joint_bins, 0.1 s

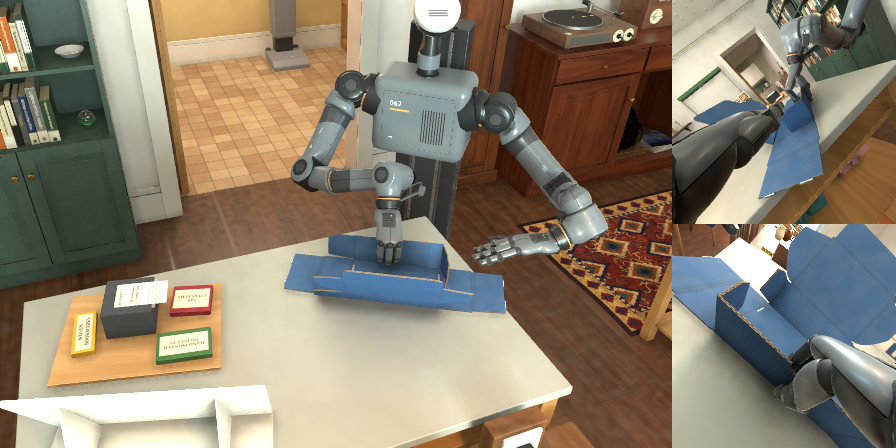R joints 41 21 -52 112 22 -93 52, 516 52 818, -6 -2 -100, 95 32 -6, 0, tips 17 39 123, 24 53 123, 6 52 124, -13 49 119. L joints 2 47 21 108 100 -86 -52, 495 342 855, 17 -33 -93, -40 84 -38, 25, tips 58 -103 74, 33 -140 100, 6 -150 105, -22 -143 98. Torso joints 529. Base. Camera 1755 355 1829, -76 -28 -58, -36 93 1

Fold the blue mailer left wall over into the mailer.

128 128 128 128 128 128 128 0 128 128 128 128 128 128 128 128 128 128 128 128 119 127 138 127 130 126 123 68 128 128 128 128 128 128 128 128 128 128 128 128 128 128 128 128
